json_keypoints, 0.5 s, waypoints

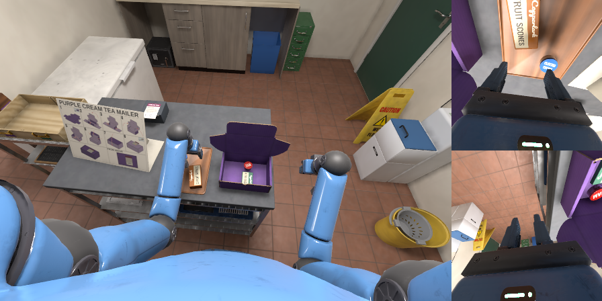R 487 -285 150, 38 -1 -93, 1 100 0, 30. L 541 208 106, 22 -1 -98, 2 100 -1, 76. Base. Camera 100 7 837, 55 6 -83, 10 -99 0
{"right": {"points": [441.4, -284.1, 261.3, 486.5, -309.9, 150.3, 487.2, -259.6, 150.3]}, "left": {"points": [515.0, 210.0, 222.7, 542.1, 256.6, 105.1, 540.4, 160.3, 106.0]}, "base": [0.0, 0.0, 0.000]}

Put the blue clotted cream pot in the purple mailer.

{"right": {"points": [441.7, -283.9, 261.2, 486.8, -309.7, 150.2, 487.4, -259.5, 150.1]}, "left": {"points": [542.1, 270.0, 207.8, 567.5, 317.8, 90.3, 566.3, 221.4, 90.4]}, "base": [0.0, 0.2, 0.000]}
